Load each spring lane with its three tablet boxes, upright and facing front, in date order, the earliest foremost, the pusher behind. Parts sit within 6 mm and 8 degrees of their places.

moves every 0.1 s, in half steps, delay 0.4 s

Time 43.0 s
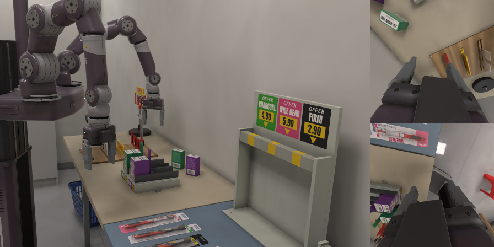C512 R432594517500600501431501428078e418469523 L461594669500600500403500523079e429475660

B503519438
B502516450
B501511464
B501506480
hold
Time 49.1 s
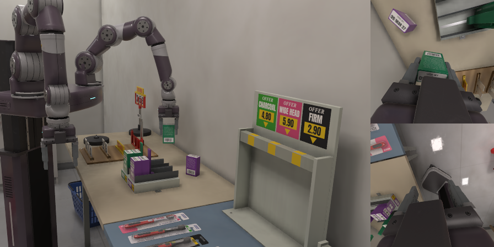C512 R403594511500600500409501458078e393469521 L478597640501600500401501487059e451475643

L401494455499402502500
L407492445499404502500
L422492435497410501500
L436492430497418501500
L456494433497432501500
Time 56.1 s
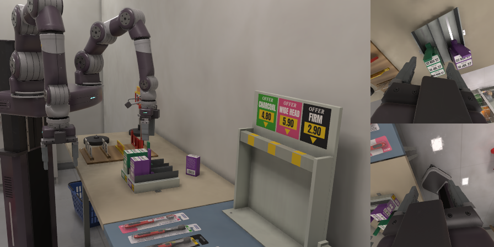C512 R403594511500600500409501458078e393469522 L465594611500600500467500406078e444471622

L581504530503594499500
L581504530501592498500
L580508527501592498500
L578516526501590498500
L572532524501586498500
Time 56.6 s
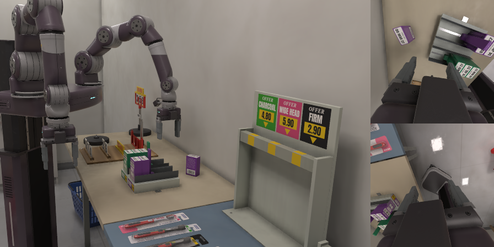C512 R403594511501600500409501458078e392469522 L484595616500600500411500454078e451477628

L564550523501576498500
L545564517501556498500
L528566510499534497500
L513554505499516497500
L503536503
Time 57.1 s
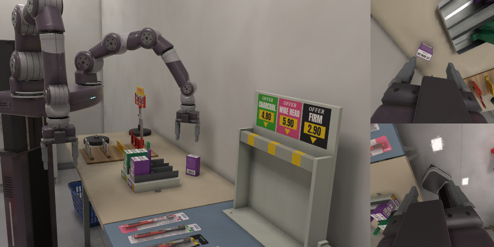C512 R403594511501600500409501458078e392468522 L504601623500600500406499533078e459489633

L499518502
hold
hold
L498502499
L499518497
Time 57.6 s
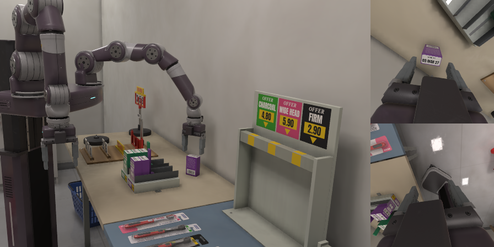C512 R403594511500600500409501458078e392468522 L510615625500600500415500553078e464505634

L501538498500502500500
L501552498
L500558500
L499550502
L497536501
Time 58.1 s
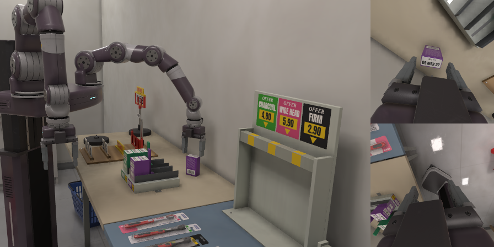C512 R403594511500600500409501458078e392468522 L510617624500600500415500553078e464507634

L497518501
hold
hold
hold
L500498500500500500497
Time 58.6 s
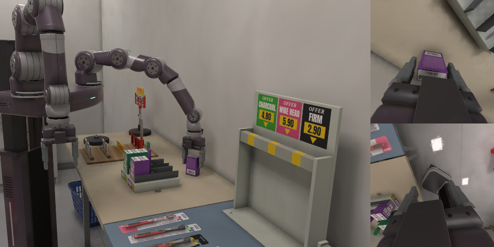C512 R403594511500600500409501458078e392468522 L510630624500600500416500554078e465520634

hold
L497498501500500500497
L497498501500500500497
L497498501500500500497
L497498501500500500497
L497498501500500500497
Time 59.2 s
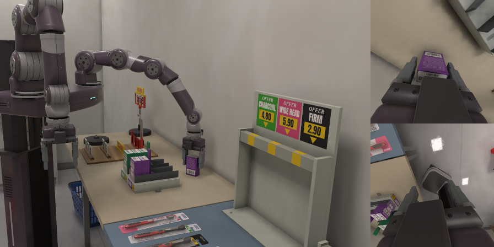C512 R403594511500600500409501458078e392469522 L510630624500600500416500554075e465521634

L500498500500500500497
L500498500500500500497
L497498501500500500497
L497498501500500500497
L497498501501500498497
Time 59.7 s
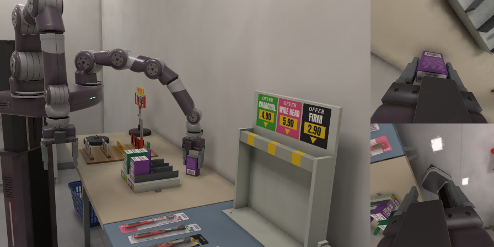C512 R403594511500600500409501458078e392468522 L510630624500600500416500554068e465521634

L499498502501500498497
L497498501500500500497
hold
L497498501500500500497
L499486502
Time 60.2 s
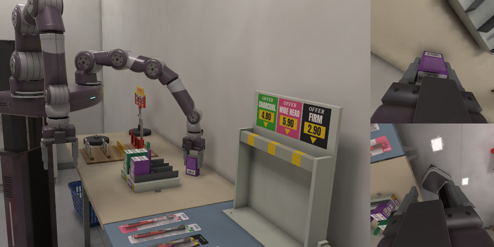C512 R403594511500600500409501458078e392468522 L510630624500600500416500553061e465521634

L499464502
L500436500500500500497
L498408499
L496392499
L496384499
